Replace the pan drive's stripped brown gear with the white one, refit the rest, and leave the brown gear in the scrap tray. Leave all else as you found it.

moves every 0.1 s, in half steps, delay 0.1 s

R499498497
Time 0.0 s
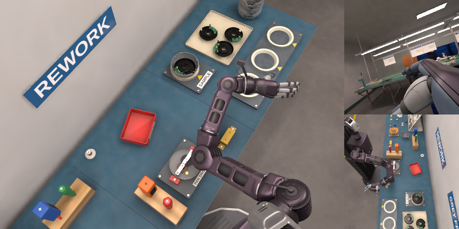C565 R584724381585529545553457427081t513490603i518589604m503590605r489590602l476588586e515753321

B496496505
B486488518
B475477533
B469470543
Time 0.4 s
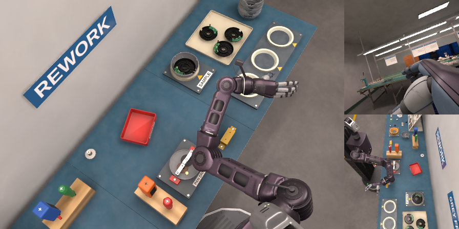C565 R583724381583528548555457429081t513490603i518589604m503590605r489590602l476588586e516753320

B470471541
B477478531
R493500500 B489490515
hold
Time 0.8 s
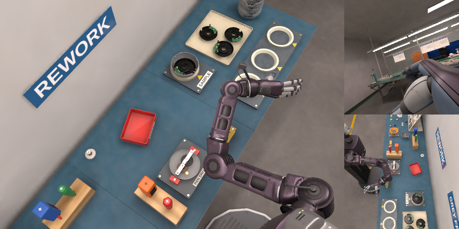C565 R586724383577529556563458435081t513490603i518589604m503590605r489590602l476588586e524753314

hold
hold
hold
hold
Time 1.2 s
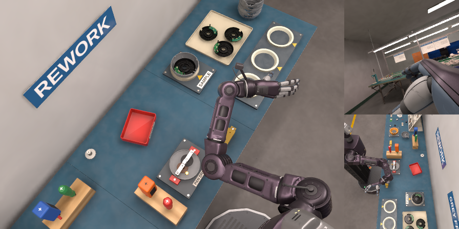C565 R584724382578529556563457435081t513490603i518589604m503590605r489590602l476588586e524753313

hold
hold
hold
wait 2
R500490503504498498500
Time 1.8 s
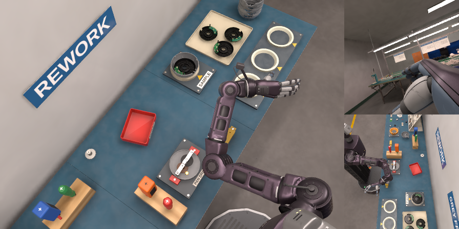C565 R584724383578529556563457435081t513490603i518589604m503590605r489590602l476588586e524753314

R497468518516490492500
R489434540535480484500
R476398557551468476500e531506544
R459364567564454466500e544508557
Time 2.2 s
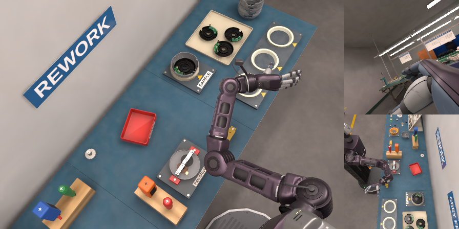C565 R582714389573512567566464435081t513490603i518589604m503590605r489590602l476588586e526753317

R433342567573442455500e555508563
R399336559574430446500e565506566
R364348549568418439500e576504569
R331378542557408430500e587504567
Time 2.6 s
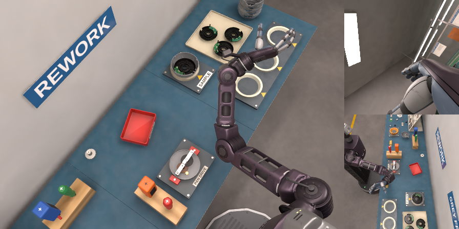C565 R564679404532454583581469451081t513490603i518589604m503590605r489590602l476588586e537754330

R316432535537406425500e591502562
R315488534516408424500e596500556
R332540537496416426500e595496548
R364580542483430434500e589492538
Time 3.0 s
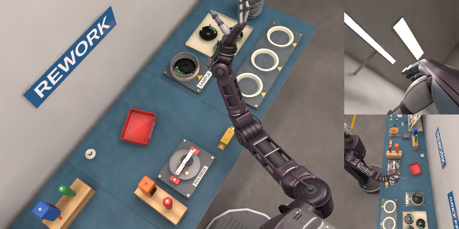C565 R524668412452441565575433495081t513490603i518589604m503590605r489590602l476588586e554753343

R403600541473446444500e578492530
R436600537471460452500
R464582527474474465500
R482552517483486479500
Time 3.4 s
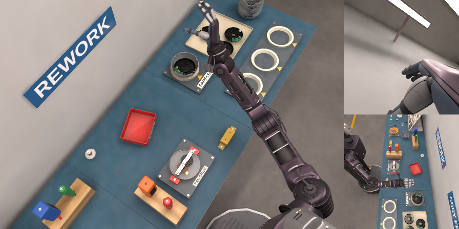C565 R505689420415477548541414531081t513490603i518589604m503590605r489590602l476588586e570751349

R492522504
R498504499498500496500
hold
R501496496500500500500
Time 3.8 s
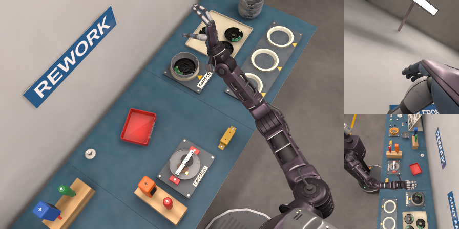C565 R503694422412485546534413537081t513490603i518589604m503590605r489590602l476588586e574751350

R501496496
R493494487500494500500
R467486462500482497500
R433478420497464490500
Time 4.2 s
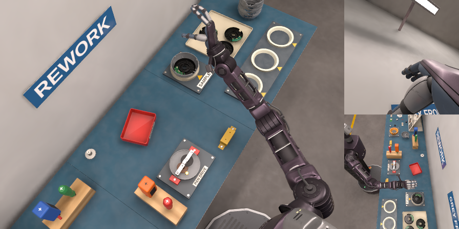C565 R502694420411486543533413538081t513490603i518589604m503590605r489590602l476588586e574751350

R400478375493446482500
R383490331490432474500e504474511
R378518295482424461500e507466513
R392554273473424446500e512462514
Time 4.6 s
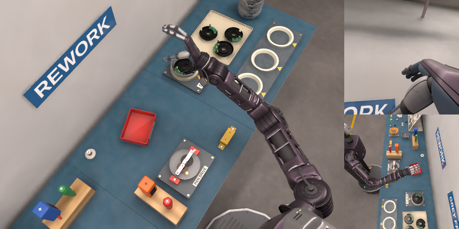C565 R480692391400501505501414551081t513490603i518589604m503590605r489590602l476588586e573748351

R415594260466428433500e513458515
R452628271463442423500e516458515
R489652292464458419500e516464512
R523658323467474419500e514464511
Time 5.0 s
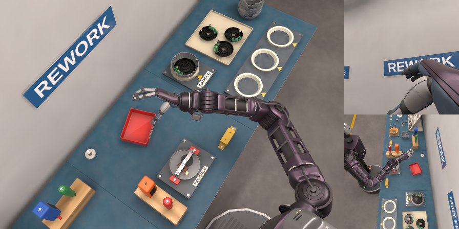C565 R465714342420540455440443556081t513490603i518589604m503590605r489590602l476588586e574741353

R548644363473486426500e515468509
R557624400480496437500e512472507
R555594432488502450500e509478505
R541562456494502465500e503486502
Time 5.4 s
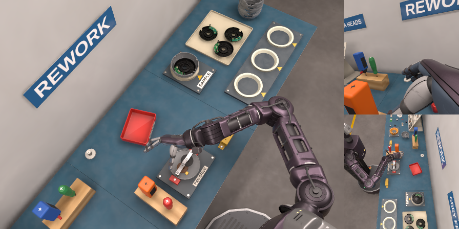C565 R475744316449563441419489558081t513490603i518589604m503590605r489590602l476588586e576736355

R521530479496500482500e502492501
hold
hold
hold
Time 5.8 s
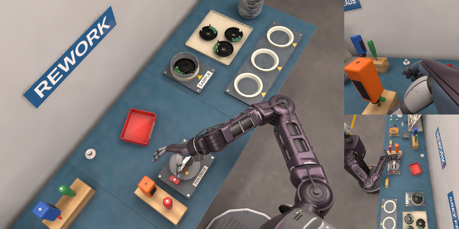C565 R480750312456567439419500559081t513490603i518589604m503590605r489590602l476588586e577734356

hold
hold
R499498494
hold
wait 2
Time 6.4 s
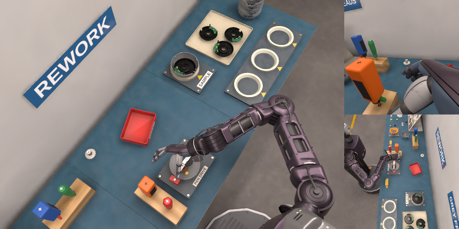C565 R480750312457567439419500558081t513490603i518589604m503590605r489590602l476588586e577734356

R477506480t500511501i500489501m500488500r500488500l500491504
R457514461503502500500i500488501
R447518451t500507500i500493500m500489500r500489500l500493503
R450516454500502500500t500504500i500496500l500497502
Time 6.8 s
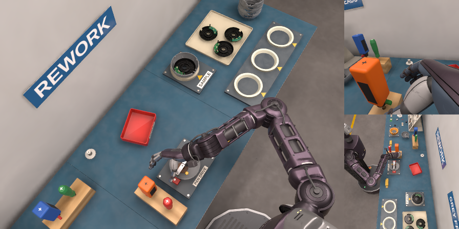C565 R474752307456567440419500559067t513499605i518578605m503579605r490579602l476580589e571735354

R460510457500502500500t500505500m500499500r500498500
R468504460t500513501i500493501m500497500
R471500460t500505500i500498500m500498500e455500483
R474500462t500498500i500501500m500499500
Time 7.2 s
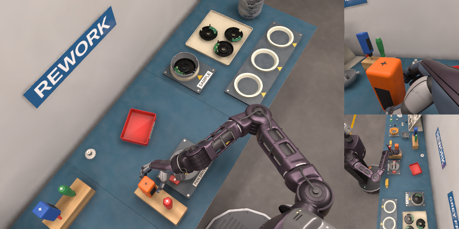C565 R466753298456567441420500560054t513508605i518573606m503575605r490576602l476578591e559739350

R482498474m500501500
hold
hold
Rt500505500i500496500m500494500r500494500l501496501
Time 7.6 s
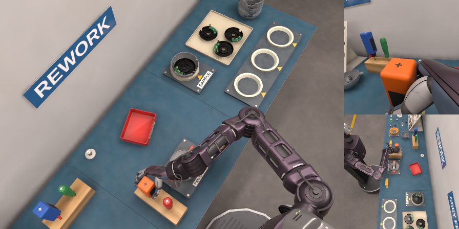C565 R463753295456567441420500560059t513504605i518575606m503575605r490576602l476578591e553739348

Rt500511500i500490500m500488500r500488500l501489501
Rt500511500m500488500r500488500l500487501
Rt500510500i500490500m500495500r500493500l500490500
Rt500497500i500494500m500497500r500495500l500497500
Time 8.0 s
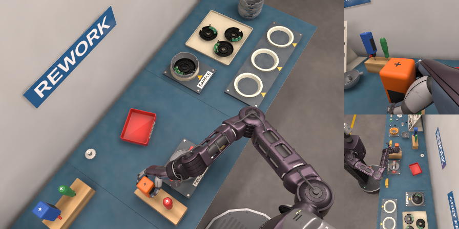C565 R463753295456567441420500560040t513513605i518566606m503565606r490564602l477565592e553739348

Rt500502499i500498499m500498499r500499500l500496500
Rt501513498i500494499m500496499r500498499
Rt502525495i500491498m500495499r500498499
Rt502526493i500489497m500493498
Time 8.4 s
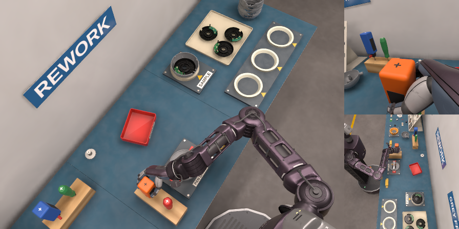C565 R463753295456567441420500560038t513513605i518563605m503563605r489563602l477561592e553739348

Rt502527493i499486497m500490498
Rt501526493i499485497
hold
hold
R501470496
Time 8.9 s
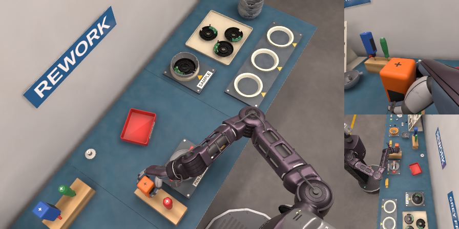C565 R463753295456567441420500560036t513514605i517563605m503563606r489563602l477561592e553739348

R502442497
R502426497
R504428498
R510432503e502454507
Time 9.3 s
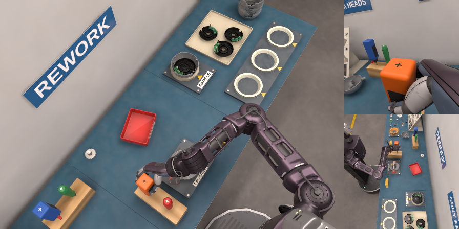C565 R463742295456567441420500560036t513514605i517563605m503563606r489563602l477561592e552733348

R524442508e516460512
R553458523500498500500e553470526
R578478540500496500500
R581488555500488500500
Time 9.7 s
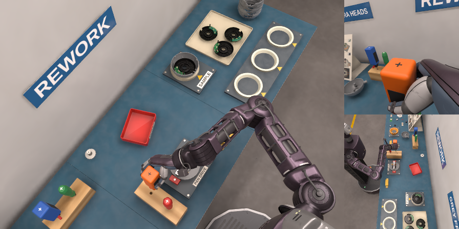C565 R471732299456567440419500559036t513514605i517563605m503563606r489563602l477561592e556725351

R572498563500478500500
R562500573500472500500
R555502576501470498500
R554500577502468501500
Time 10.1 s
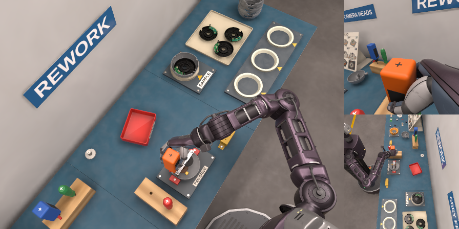C565 R486731313466567434411500546036t513514605i517563605m503563606r489563602l477561592e578725356

R555500576502466501500
R555500576502466501500
R551502568500468500500
R534512544500478500500
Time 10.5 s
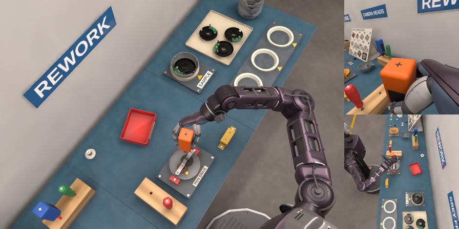C565 R498732329481567429403499524036t513514605i517563605m503563606r489563602l477561592e591727357

R517520521
R505514504
R500506497501498498500t500525493i500486497m501490497
hold
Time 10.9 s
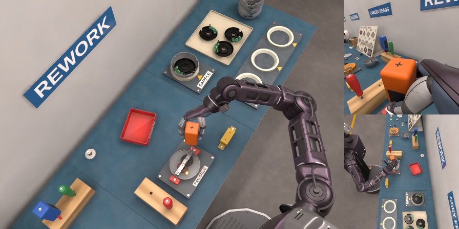C565 R502735334486567427402499517036t513514605i517563605m503563606r489563602l477561592e593730356

hold
R501502496
R502504494
R502506494
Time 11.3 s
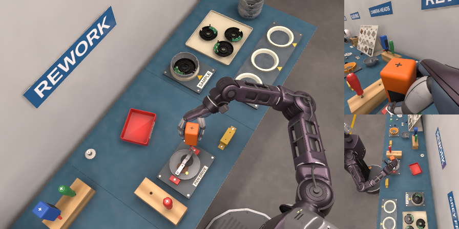C565 R502735334487567427401499517037t512514604i517563605m503563606r489563602l477561592e593730356

R502508494
R501510496
R500508497
R500504497
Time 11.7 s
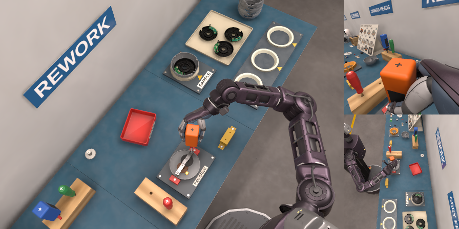C565 R502737333487567427401499517037t512514604i517563605m503563606r489563602l477561592e593731356

hold
hold
R500502497
R500506497
R501510498
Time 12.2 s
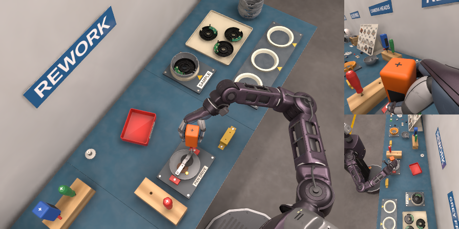C565 R502738333487567427401499517036t513514604i517563605m504563605r489563602l477561592e594731356

R501512498
hold
R498510499t499526493l501499499
hold
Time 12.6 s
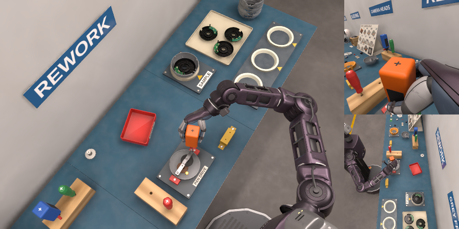C565 R502738333487567427401498517036t514514604i518563605m504563605r490563602l477561592e594731356

hold
hold
hold
hold
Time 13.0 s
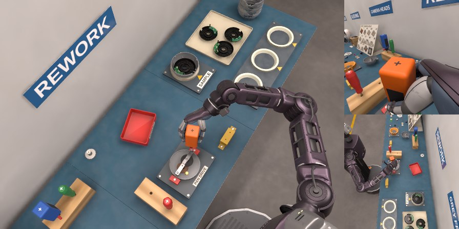C565 R502738333486567427401498517036t514514604i518563605m504562605r490563602l478560591e594731356

hold
hold
Rt497526493l500499500
hold
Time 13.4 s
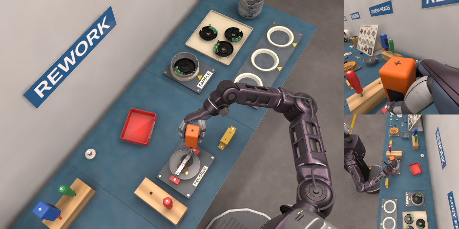C565 R502738333486567427401498517036t514514604i518563605m504562605r490563602l478560591e594731356

hold
hold
R498510499
hold
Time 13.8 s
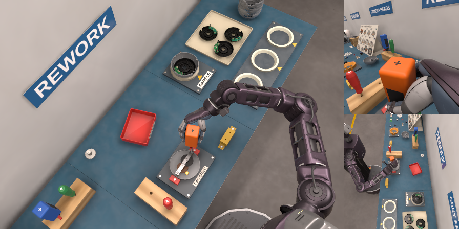C565 R502738333486567427401498517036t514514604i518563605m504562605r490563602l478560591e594731356

hold
hold
hold
Rt496526493m500490497l499499500
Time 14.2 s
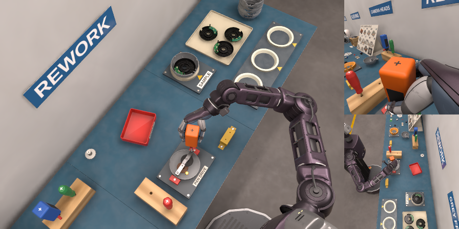C565 R502738333486567427401498517036t514514604i518563605m504562605r490563602l478560591e594731356

hold
hold
hold
hold
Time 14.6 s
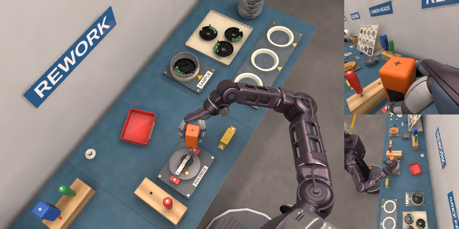C565 R502738333486567427401498517036t514514604i518563605m504562605r490563602l477560591e594731356

R500512497
hold
Rt495526493i500486497l500499500
hold
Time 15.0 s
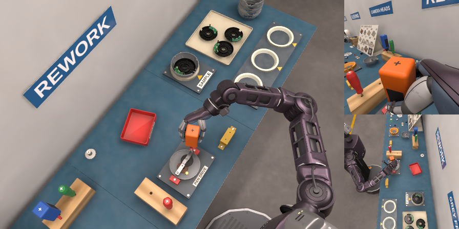C565 R502738333486567427401498517036t514514604i518563605m504562605r490563602l477560591e594731356

R498512499
hold
hold
R498512499501500498500
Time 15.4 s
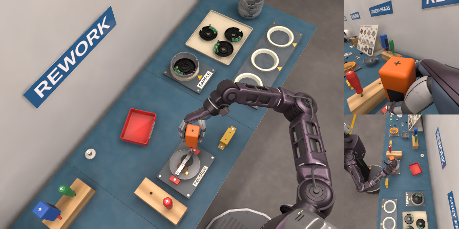C565 R502738333486567427401498517036t514514604i519563605m504562605r490563602l477560591e594731356

R498510499
R498504499
R498500499
R500496497
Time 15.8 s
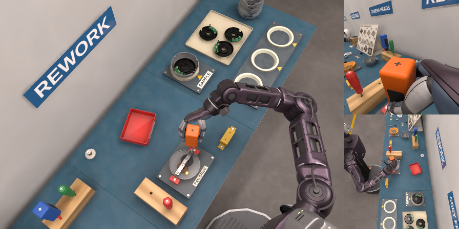C565 R502737333487568428401498517036t513514604i519563605m504562605r490563602l477560591e594731356

R500492497
R500488497
R500482497i499487497r501497500l502498500
R500476497
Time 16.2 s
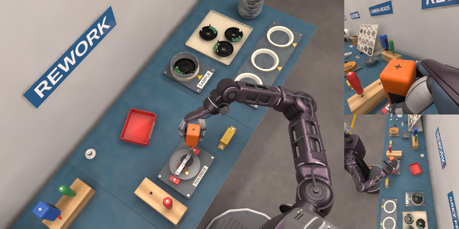C565 R502736333487568428401499517036t510513604i518562605m504562605r489563602l476561591e593730356

R491478485
R478484466500496500500t501527493l501498500
R464492445500492500500
R456498433501492498500t502527493l501499500
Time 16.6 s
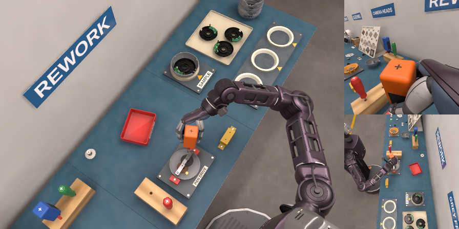C565 R499732329488568427401499515036t510513604i518562605m504562605r490564602l477561592e590729356

R455502427503492500500
R457502429502492501500e447496497
R467508444500494500500t503527493l500499500
R482516468500496500500
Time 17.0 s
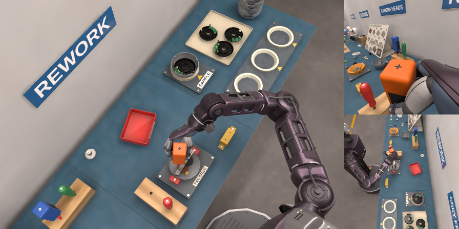C565 R490733315493568427400499509036t510513604i518562605m504562605r490563602l477561592e579729356

R494518488
hold
hold
Rt503527493i499488498l501498500
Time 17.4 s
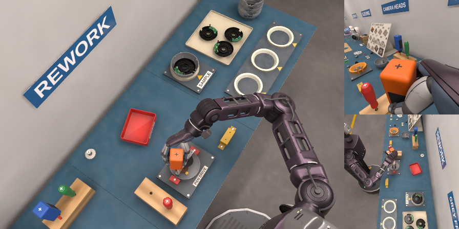C565 R489735312494568427400499508037t511513604i518562605m504562605r490563602l477561592e576730356

hold
R501502498
R506506499
R507508498t502526494
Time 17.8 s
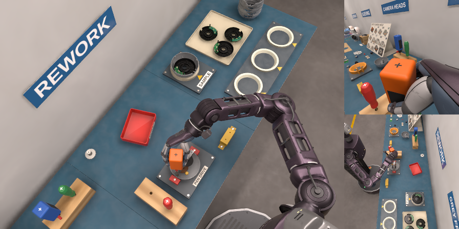C565 R489736312494568427400499508037t512513604i517562606m504562605r490563602l477560592e576730356

R505510496
R502508497
R500504497t502524494i500488497m500491497r500497500
hold
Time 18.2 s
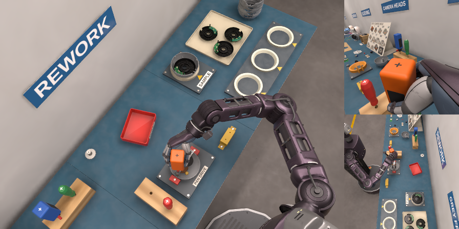C565 R490738312494568427400499508037t513513605i517562606m504562605r490563602l477560592e577731356

hold
Rt501526493r500497499
R500496497t501527493i500487497
R500490497
R498490499
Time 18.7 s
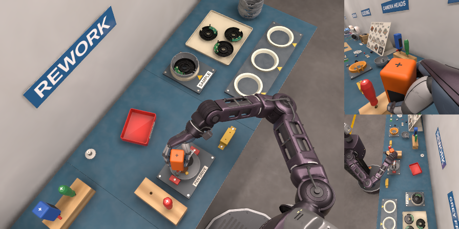C565 R489738312494568427400499508037t513513605i518562605m503562605r490562602l477560592e577731356

R496494499
R493498500
R491498498
R494498498
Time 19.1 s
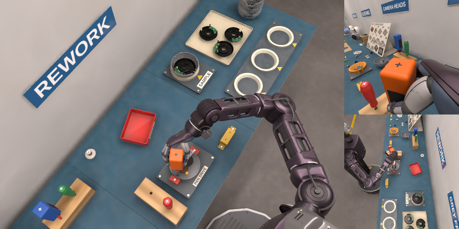C565 R488737313494568427400499508036t513513605i518562605m503562605r490562602l477560592e576731356

hold
hold
R501500496
R502502497
R502506497
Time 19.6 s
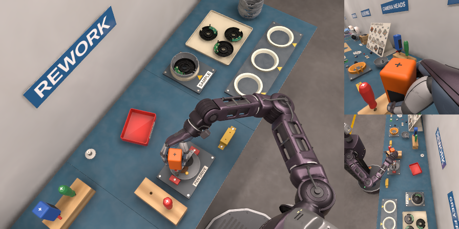C565 R488737313494568427400499508036t513513605i518562605m503562605r490562602l477560592e575731356

R500508497
R500506497
hold
hold
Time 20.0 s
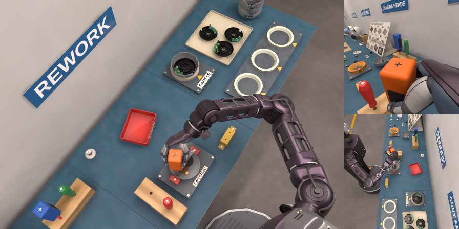C565 R488738313494568427400499508036t513513605i518562605m503562605r490562602l477560592e576732355

R500504497
R500508497
R500510497
R500512497
R500512500t498527493r500498500l501499500
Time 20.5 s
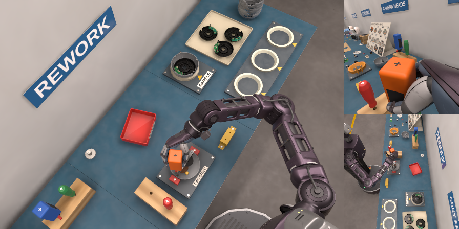C565 R488738313493568427400499508036t515513605i518562605m504562605r490562602l477559592e576732355

R500512500
hold
hold
hold
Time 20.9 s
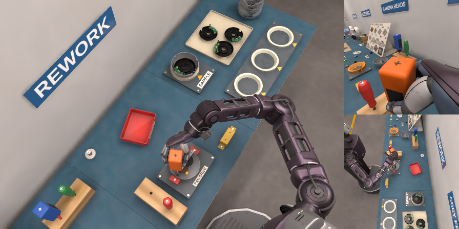C565 R488738313493568427400498508036t515513605i518563605m504562605r490562602l478559592e576732355

hold
hold
Rt496527493
hold
